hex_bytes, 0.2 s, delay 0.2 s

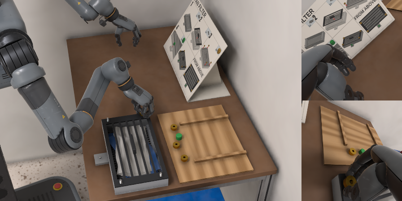R -41 1243 1347, -1 100 2, 91 2 -42, 16, tips 15 28 123, 25 62 124, 6 60 124, -14 43 57. L -112 1152 1693, -2 100 1, -99 -1 -11, 46, tips 17 -16 124, 26 -78 125, 6 -78 125, -15 -78 121. Base. Camera 1307, -1 66 75, 100 1 0

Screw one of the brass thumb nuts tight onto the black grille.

7EE7DC81481E7F2A0BFEB80080080080080080080080080080080080080080080080080080085C8008008008008008008008008008008008007FF800803
